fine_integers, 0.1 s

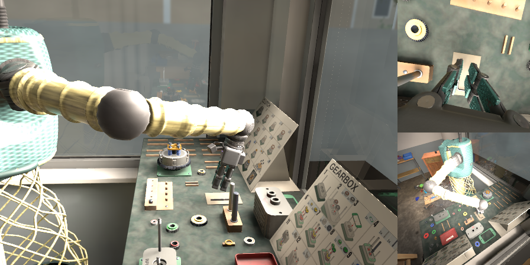R 603 -569 68, -20 14 -97, 58 82 -1, 16. Base. Camera -70 -1436 640, 52 79 -33, 84 -54 3
60275,-56873,6770,-8828,-27635,-1031,1587,0,0,0

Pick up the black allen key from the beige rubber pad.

60258,-57680,5663,-7596,-27928,-881,1587,6,4,1
